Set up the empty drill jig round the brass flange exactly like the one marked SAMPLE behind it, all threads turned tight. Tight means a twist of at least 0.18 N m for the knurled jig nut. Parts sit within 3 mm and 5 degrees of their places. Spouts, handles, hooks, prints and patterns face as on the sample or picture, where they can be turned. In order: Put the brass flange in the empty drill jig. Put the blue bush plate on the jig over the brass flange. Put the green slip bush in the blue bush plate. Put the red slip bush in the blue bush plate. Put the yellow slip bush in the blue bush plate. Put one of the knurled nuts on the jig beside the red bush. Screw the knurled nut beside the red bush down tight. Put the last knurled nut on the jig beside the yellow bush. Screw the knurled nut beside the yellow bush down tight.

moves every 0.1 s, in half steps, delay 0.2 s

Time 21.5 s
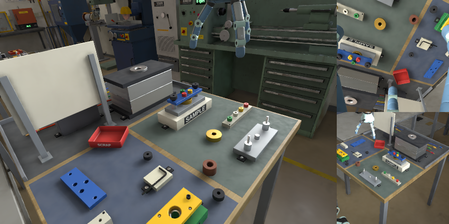C531 R532529374500600501420500440142t500418647i571541647m429541647e571474296

hold
hold
R501516504500510500500t500504500i496498500m504498500
R499536508498522501500t500512500i490494500m510494500
R499560517498538501500i490494500m510494500
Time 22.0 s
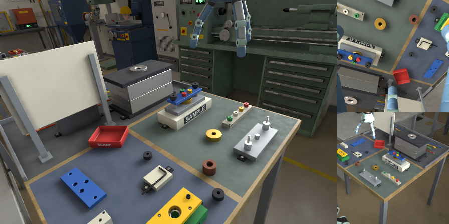C531 R532530374500600501419500441142t500418647i571541647m429541647e571474297

R498580523499550498500t500510499i491495499m509495499
R498594525500558497500t500507500i491495500m509495500
R499600527502562499500t500506500i490495500m510495500
R499602527501564502500t500505500i490494500m510494500
R498602528501564502500t500506500i490494500m510494500
